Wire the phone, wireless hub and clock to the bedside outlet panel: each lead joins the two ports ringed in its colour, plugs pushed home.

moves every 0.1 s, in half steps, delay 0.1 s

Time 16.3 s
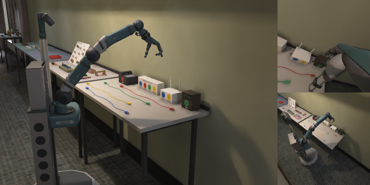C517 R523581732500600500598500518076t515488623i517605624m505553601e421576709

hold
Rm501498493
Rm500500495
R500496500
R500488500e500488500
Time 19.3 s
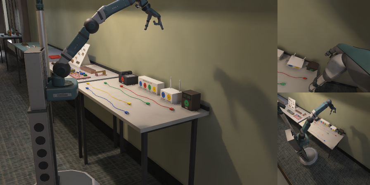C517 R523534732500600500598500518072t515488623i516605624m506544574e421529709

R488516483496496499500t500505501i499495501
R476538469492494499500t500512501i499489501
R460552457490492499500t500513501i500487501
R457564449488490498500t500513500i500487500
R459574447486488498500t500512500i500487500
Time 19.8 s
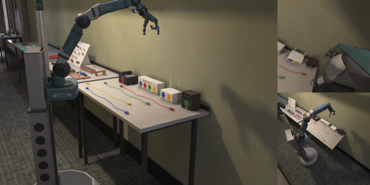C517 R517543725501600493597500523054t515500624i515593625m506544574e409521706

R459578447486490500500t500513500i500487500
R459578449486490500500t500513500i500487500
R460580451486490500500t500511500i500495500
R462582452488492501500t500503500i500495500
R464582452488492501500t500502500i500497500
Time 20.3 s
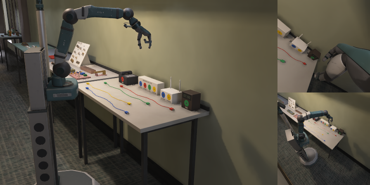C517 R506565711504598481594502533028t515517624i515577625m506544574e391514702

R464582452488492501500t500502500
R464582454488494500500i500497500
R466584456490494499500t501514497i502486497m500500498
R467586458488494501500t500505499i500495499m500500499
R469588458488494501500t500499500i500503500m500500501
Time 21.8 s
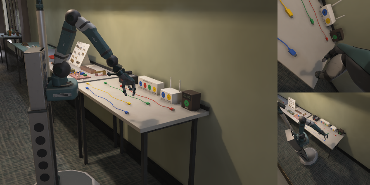C517 R481635678507589454588516544023t515521624i515573625m506544574e396516696

R495510495
hold
hold
hold
B500500495
B500500487
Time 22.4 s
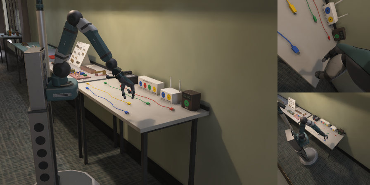C517 R480638676507588453588517544023t515521624i515573625m506544574e399517695

B500500477
R500500498 B500500468
R500500498 B500500460
B500500452
B500500445
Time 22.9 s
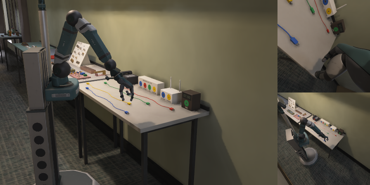C517 R478638664502588453592517536023t515521624i515573625m506544574e398517691

R500500498 B500500438
B500500433
B500500429
B500500425
B500500422
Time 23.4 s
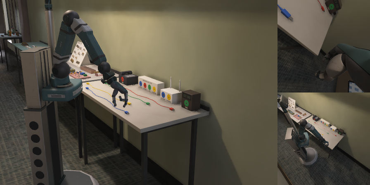C517 R466638636491588453598517512023t515521624i515573625m506544574e395517681

B500500420
R500500498500502500500 B500500420
B499500420
R500500500500500500500 B499500421
B500500425
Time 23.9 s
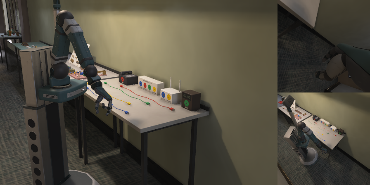C517 R442638606477588459597517482023t515521624i515573625m506544574e389517670

B500500429
R500500500 B500500433
B500500439
B500500445
B500500453
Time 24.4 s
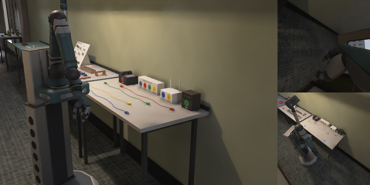C517 R415638586467588466589517457023t515521624i515573625m506544574e380517662

R500500500 B500500461
B500500469
B500500478
B500500487
R502500502
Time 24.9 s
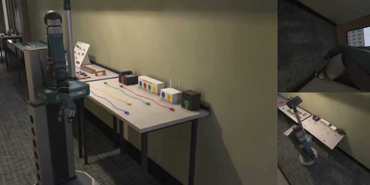C517 R399638579463588471582517445023t515521624i515573625m506544574e375517659

hold
hold
hold
hold
B498500499
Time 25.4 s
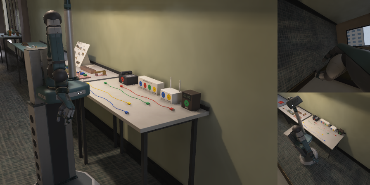C517 R398638579463588471582516445023t515521624i515573625m506544574e375517659

B493500498
B487500496
B481500493
B475500491
B469500490
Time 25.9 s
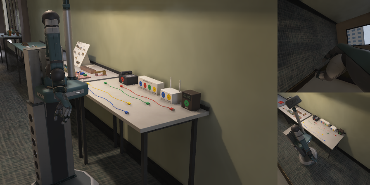C517 R392638583462588472581517443023t515521624i515573625m506544574e371517663

B464500488
B459501486
B454501484
B449501485
B445501484
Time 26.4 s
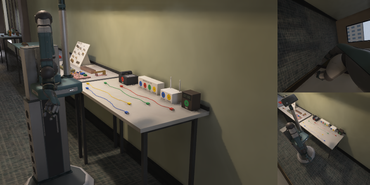C517 R373638599461588474578517439023t515521624i515573625m506544574e356517678

B441501482
B437501480
B435501479
B432501478
B430502478
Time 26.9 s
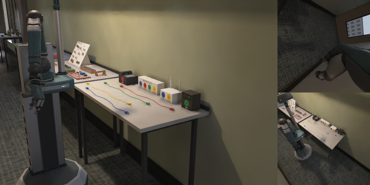C517 R344638625459588477573516434023t515521624i515573625m506544574e334517705

B429502477
B429502479
B428501479
B428501478
B428502476
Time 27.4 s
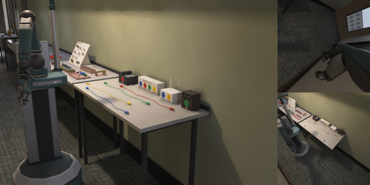C517 R314638657457588480567516428023t515521624i515573625m506544574e311517737

B429502476
B430501480
B433501481
B436501479
B440501480
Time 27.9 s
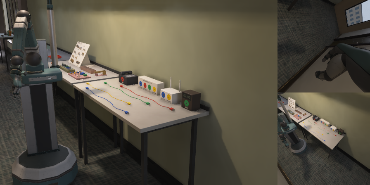C517 R287638692456588484561516422023t515521624i515573625m506544574e291517772

B442501482
B446501482
B450501484
B455501486
B461501488
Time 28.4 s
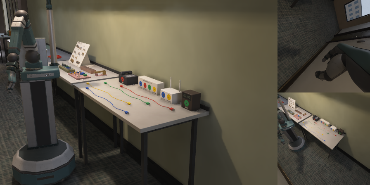C517 R268638720455588487555516418023t515521624i515573625m506544574e277517801

B466501490
B471501492
B477500494
B483500496
B489500497
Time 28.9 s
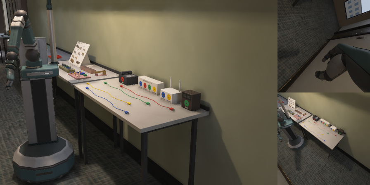C517 R259638736454588489552516416023t515521624i515573625m506544574e270517818

hold
B499500501
B500500506
B500500514
B500500522
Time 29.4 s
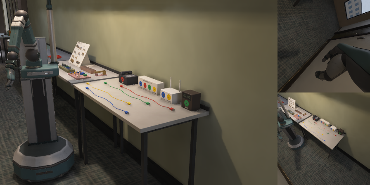C517 R260638737454588488553516417023t515521624i515573625m506544574e270517820

R502500500 B500500529
B500500535
R500500500500500500500 B499500541
R500500500 B499500547
B499500553
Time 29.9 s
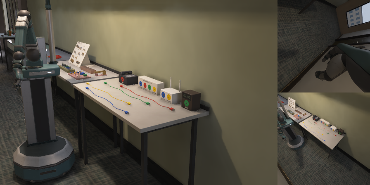C517 R277638738456588482564516425023t515521624i515573625m506544574e275517821

R502500500 B499500558
B499500563
B499500567
B499500571
B499500575
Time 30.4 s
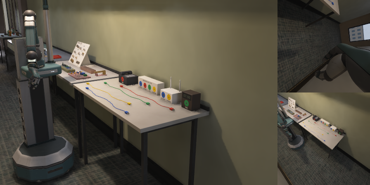C517 R306638744462588473580516442023t515521624i515573625m506544574e284517824

B499500577
B499500580
B499500581
R500500502 B499500583
B499500583
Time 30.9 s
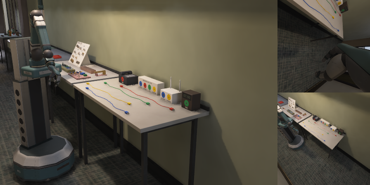C517 R340638761472588463593516468023t515521624i515573625m506544574e295517831

B499500584
B498500583
B498500582
B499500581
B499500578
